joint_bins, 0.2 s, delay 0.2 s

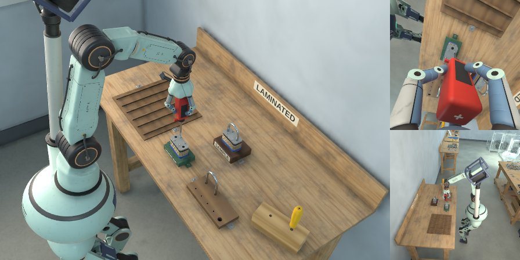R joints -17 0 113 -3 57 15, 368 112 232, 2 1 -100, 100 7 2, 39, tips 0 -23 146, 26 15 145, -25 16 146. Torso joints 268. Base. Camera -16 -995 1317, 26 65 -71, 94 -33 5

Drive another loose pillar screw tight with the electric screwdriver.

128 129 129 128 126 128 43 129 127 129 128 128 128 128 128 128 128 128 128 128
